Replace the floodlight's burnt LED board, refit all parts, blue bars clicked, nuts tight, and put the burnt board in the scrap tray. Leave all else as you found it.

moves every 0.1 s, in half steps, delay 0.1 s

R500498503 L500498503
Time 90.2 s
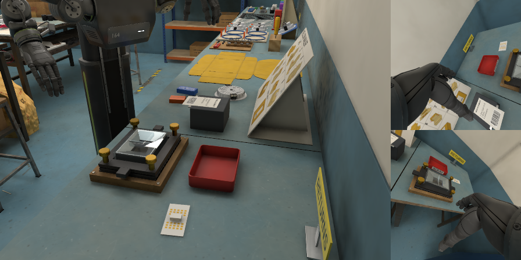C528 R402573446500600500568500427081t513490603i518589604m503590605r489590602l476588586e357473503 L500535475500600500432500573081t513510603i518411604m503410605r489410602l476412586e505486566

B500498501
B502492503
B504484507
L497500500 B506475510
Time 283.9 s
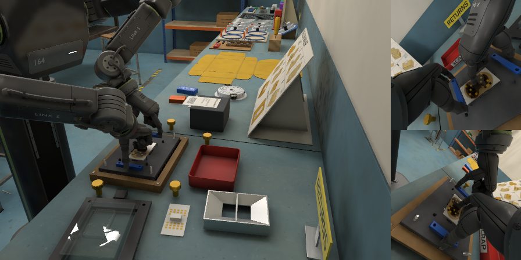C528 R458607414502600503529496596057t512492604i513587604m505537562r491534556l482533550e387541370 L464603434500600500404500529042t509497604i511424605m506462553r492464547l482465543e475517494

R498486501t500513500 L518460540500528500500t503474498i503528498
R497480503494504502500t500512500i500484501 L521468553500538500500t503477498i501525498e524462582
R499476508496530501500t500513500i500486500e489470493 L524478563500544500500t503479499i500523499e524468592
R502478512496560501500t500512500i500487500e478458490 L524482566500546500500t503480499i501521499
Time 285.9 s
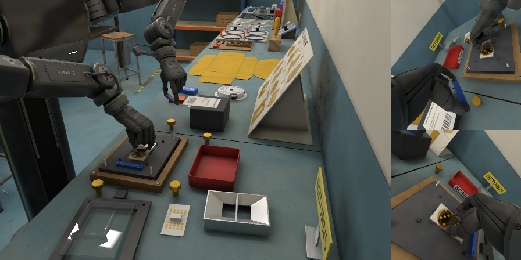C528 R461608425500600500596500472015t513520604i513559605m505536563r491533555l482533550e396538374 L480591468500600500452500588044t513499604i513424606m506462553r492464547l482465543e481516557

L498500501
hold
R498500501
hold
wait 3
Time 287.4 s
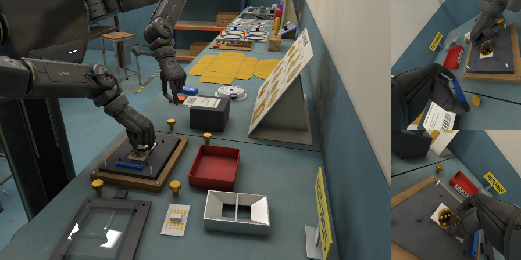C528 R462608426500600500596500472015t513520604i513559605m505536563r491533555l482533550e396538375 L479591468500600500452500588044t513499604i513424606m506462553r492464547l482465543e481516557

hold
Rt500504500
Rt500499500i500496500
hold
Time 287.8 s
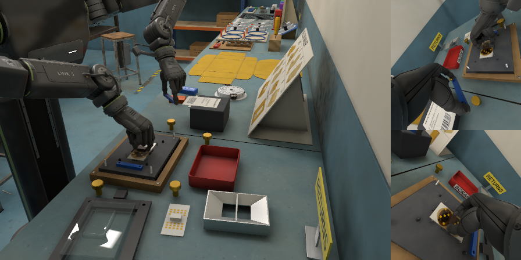C528 R461608425500600500596500472013t513521604i513556606m505536563r491533555l482533550e396538374 L479591468500600500452500588044t513499604i513424606m506462553r492464547l482465543e481516557

Rt500501500i500499500
Rt500506499i500495499m500500499r500500499
Rt501511497i501491497m500500497r500500498l500500498
R497500500t501512497i502488497r500500497l501500498
R497492500m500500497
R499482498m500500497r500500498l501500498
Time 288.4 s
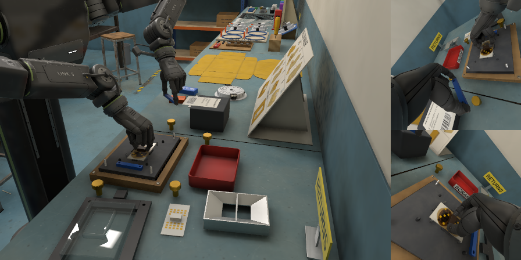C528 R461608425500600500596500472010t513523604i513555605m505537560r491533553l482533548e395538374 L479591468500600500452500588044t513499604i513424606m506462553r492464547l482465543e481516557

R502462499i501489497r500500498
R510448497m500500497r500500498l500500498e500464500 Le500500500
R541448489e515462508 Lt502483500i500517500
R577460480500498500500m500500497r500500498l500500498
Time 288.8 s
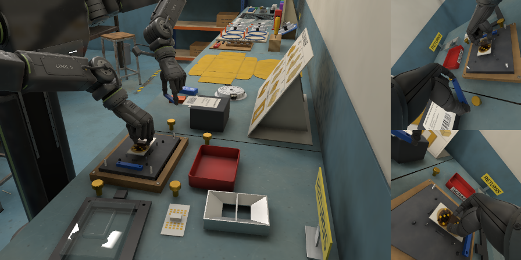C528 R463601424500600500596500472010t513523604i513555605m506537556r492533551l482533546e396534374 L479591468500600500452500588044t513499604i513424606m506462553r492464547l482465543e481516557

R608476470500496500500
R624488464502494499500
R630494462502492499500m500501498r500501499l500501499e557502541 Le500500500
R633496462500492497500e561504548
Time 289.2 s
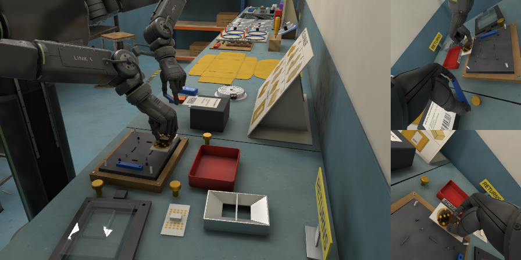C528 R480598419499600500597501475010t513523604i513555605m506537554r492533549l482533544e401532377 L479591468500600500452500588044t514499604i512424606m506462553r492464547l482465543e481516557

R631498464
R627500465497494497500
R605510470499494498500t500511497r500501499l500501499
R579520476 Lt499483500
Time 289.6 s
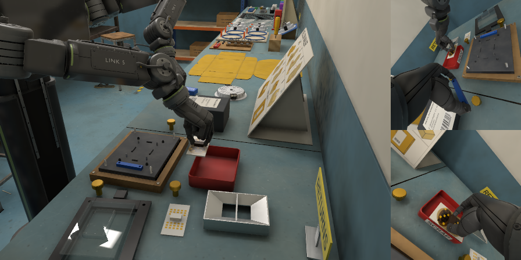C528 R502598413499600500598501479010t513523604i513555605m506538553r492534549l482534544e411533386 L479591468500600500452500587044t514499604i512424606m506462553r492464547l482465543e481516557

R545522486500496497500
hold
Rt501511497r500501499
hold
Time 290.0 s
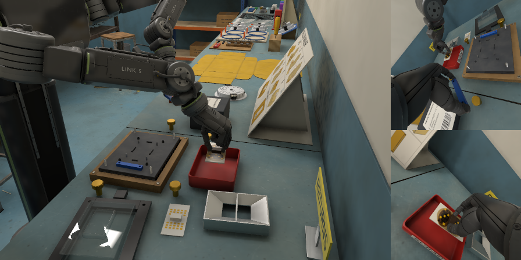C528 R510601411499600500598501481010t512523604i513555605m506538553r492535547l482535543e417538393 L479591468500600500452500588044t513499604i512424606m506462553r492464547l482465543e481516557

hold
hold
R495526497499502498500
R492552494
R492566494e506534510
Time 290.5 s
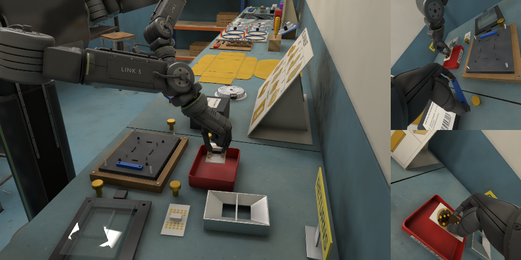C528 R510602411500600500598500481010t512523604i513555605m506538553r492536547l482535543e417538393 L479591468500600500452500588044t513499604i512424606m506462553r492464547l482465543e481516557

R493562495
R496546498
R497532500
R498516501
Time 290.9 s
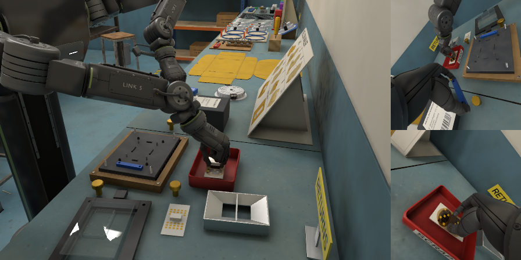C528 R509613410500600499598500480010t512523604i513555605m506538553r492536547l482535543e418544394 L479591468500600500452500588044t513499604i512424606m506462553r492464547l482465543e481516557

hold
R497500500
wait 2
R497498500t501506499i501495499
R497496500t499500500i500499500
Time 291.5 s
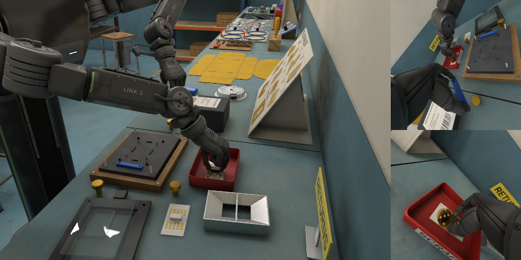C528 R510615410500600499598500480011t513523604i513555605m506538553r492536547l482535543e418545394 L479591468500600500452500588044t513499604i512424606m506462553r492464547l482465543e481516557

R497494500t500499500i500501500
R497490500t500499500i500502500
R497484500t500498500i500502500
R497472500
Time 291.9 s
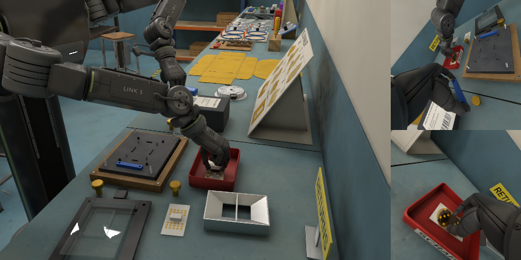C528 R510614410500600499598500480013t512521604i513557605m506538553r492536547l482535543e418545394 L479591468500600500452500588044t513499604i512424606m506462553r492464547l482465543e481516557

R495454497t500499500i500501500m500499502r500500501l500500501
R491438489m500499506r500497503l500500503
R475440461i500501500m500498506r500499505l500499503e473460465 Lt499483500i502517500
R458456431501498502500m500500505r500499503l501498505
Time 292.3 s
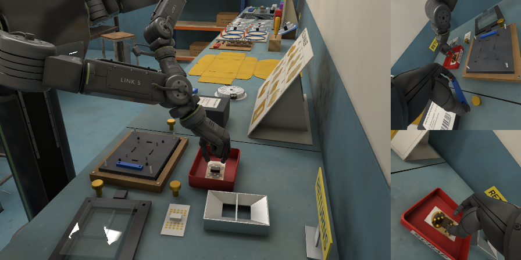C528 R509607409500600499598500480014t512520604i513558605m506536556r492534549l481535545e417541392 L479591468500600500452500588044t513499604i512424606m506462553r492464547l482465543e481516557

R443474407m500500504r500500502
R437490396r500500502l500500502
R436496392500498500500t501499500l500500501
R436498392500496500500m500501501r500500502l500500501 Lt502483500
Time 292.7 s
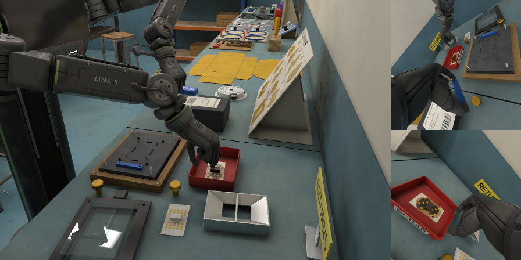C528 R500603394500600500598500481015t512520604i513559606m506536561r492534552l482533548e408537383 L479591468500600500452500588044t511499604i513424606m506462553r492464547l482465543e481516557

R436498392t500499500e436498454
R437500396r500500502
R446510410500498500500
R457518429l500500501
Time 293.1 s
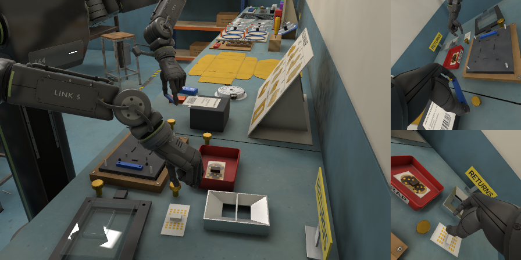C528 R490603376500600500598500483016t513519604i513559606m506537562r492534554l482533549e396537375 L479591468500600500452500588044t512499604i513424606m506462553r492464547l482465543e481516557

R471522456
R485518479
hold
R498504501 Lt502483500
